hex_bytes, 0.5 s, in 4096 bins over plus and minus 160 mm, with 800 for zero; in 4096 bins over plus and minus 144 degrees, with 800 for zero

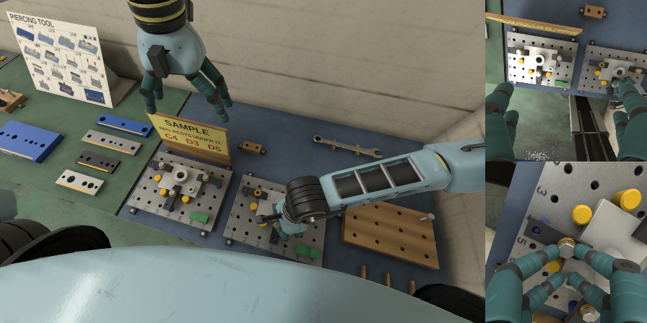R 119 574 119, 0 100 0, -20 0 98, 13, tips 18 -14 131, 19 15 131, -19 9 130, -19 -10 130. L -95 257 261, 0 100 0, 99 0 -15, 112, tips 19 66 131, 19 -66 131, -19 -66 131, -19 66 131. Base. Camera 653, 0 87 49, 100 0 0

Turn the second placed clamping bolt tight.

8177A67FC8007FF954FFF8008897B580073B78780075579F8008AD79B800800800800800800000800800800800800800800800800800800800800800800
